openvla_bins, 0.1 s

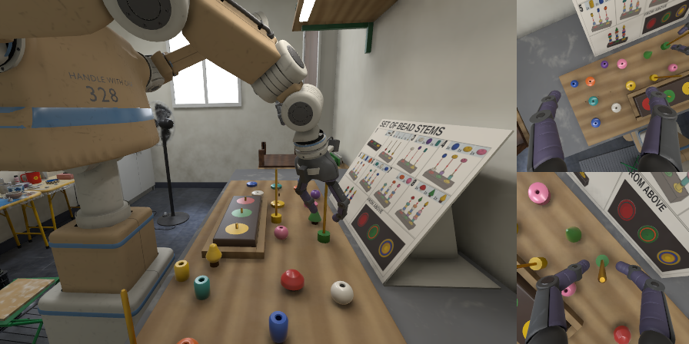R 143 86 520, 28 84 47, 66 18 -73, 39, tips 0 -28 146, 0 28 146. L 102 -169 772, 35 93 10, -40 24 -88, 126, tips 0 75 146, 0 -74 147. Base. Camera 300, -2 -97 -25

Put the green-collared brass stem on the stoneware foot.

128 137 130 128 128 128 77 128 130 128 128 126 128 128 128 128 128 128 128 255 128 128 128 128 128 128 128 128 128
